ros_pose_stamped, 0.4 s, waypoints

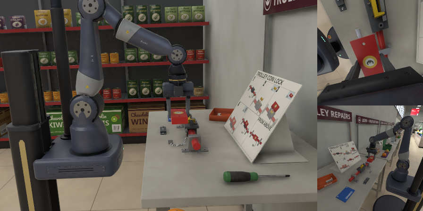R 407 -26 141, 0 -1 -100, 100 -1 1, 57. Base. Camera 317 -1100 432, 1 97 -23, 100 -2 -4
pose: {position: {x: 0.4065, y: -0.0255, z: 0.1412}, orientation: {x: 0.711, y: 0.703, z: -0.001, w: 0.004}}
gripper: {position: 0.0572}
base: {forward: 0.0000, left: 0.0000, turn_left: 0.000}

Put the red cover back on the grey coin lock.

pose: {position: {x: 0.4501, y: 0.0694, z: 0.1397}, orientation: {x: 0.711, y: 0.703, z: 0.003, w: 0.002}}
gripper: {position: 0.0472}
base: {forward: -0.0001, left: 0.0001, turn_left: 0.000}
